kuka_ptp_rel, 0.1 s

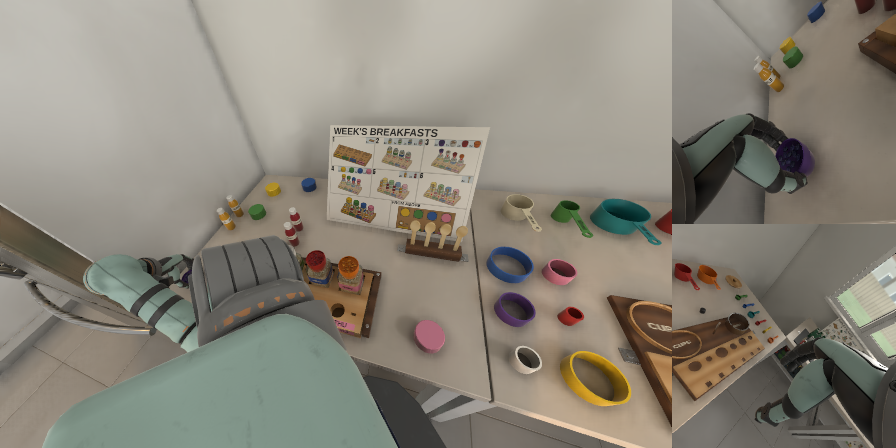R joints 134 65 -97 111 -127 113 -113, 488 -168 1145, 0 0 -100, 81 -58 0, 63, tips 12 1 105, 18 77 106, 3 77 105. L joints -14 11 128 102 87 -125 -1, -179 606 833, 0 0 -100, -38 -92 0, 40, tips 13 -13 104, 18 -66 105, 3 -65 105. Torso joints 218. Base. Head 63 42. Camera 109 76 1343, 23 66 -71, 88 -45 -14

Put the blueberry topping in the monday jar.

R: GRIP(62.9)
L: PTP_REL {A1 -2.10, A2 -0.23, A3 -1.92, A4 1.55, A5 4.90, A6 -2.39, A7 2.81}
L: GRIP(24.9)
L: SET_thumb({thumb_x 0.0, thumb_y -0.9, thumb_z -0.2})
L: SET_index({index_x -0.3, index_y 1.3, index_z 0.2})
L: SET_middle({middle_x 0.0, middle_y 1.5, middle_z 0.1})
